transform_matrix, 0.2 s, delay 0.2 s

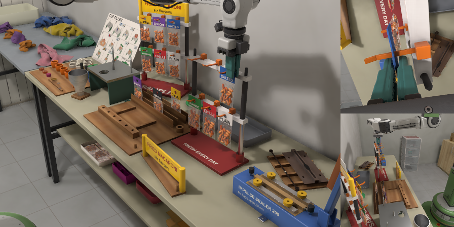R 790 -308 356, 0 0 -100, 98 19 0, 9. Base. Camera 41 -1386 882, 39 80 -46, 90 -44 -2
matrix: -0.195 0.981 0.000 0.790 0.981 0.195 0.001 -0.308 0.001 0.000 -1.000 0.356; gripper: 0.009
base: 0.000 0.000 0.000

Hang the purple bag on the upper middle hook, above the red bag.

matrix: -0.195 0.981 0.000 0.790 0.981 0.195 0.002 -0.308 0.002 0.001 -1.000 0.362; gripper: 0.016
